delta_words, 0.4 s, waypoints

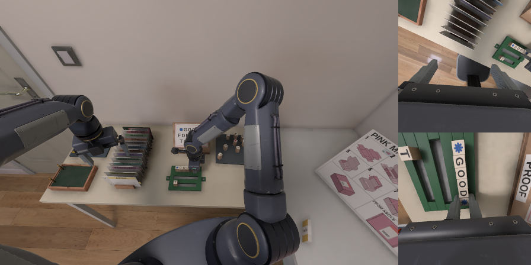R -19 739 393, 0 100 0, 3 0 100, 16. L -314 500 311, 0 100 0, 94 0 34, 110. Base. Camera 776, 0 76 65, 100 0 0

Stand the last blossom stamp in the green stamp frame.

R down 1 open 15 L right 0 tipaway 0 B500500500
